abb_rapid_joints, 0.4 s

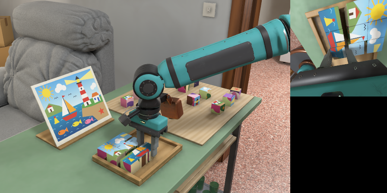R joints -37 8 103 0 69 126, 586 395 40, 0 0 -100, 100 1 0, 39. Camera 114 1014 577, 56 -72 -42, -79 -62 1
MoveAbsJ [-37.0,7.9,103.3,-0.2,68.5,126.4], vmax, fine, tool0;
g_MoveTo 39.0;

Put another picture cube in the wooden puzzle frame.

MoveAbsJ [-36.9,8.1,103.1,-0.2,68.5,126.4], vmax, fine, tool0;
g_MoveTo 54.0;
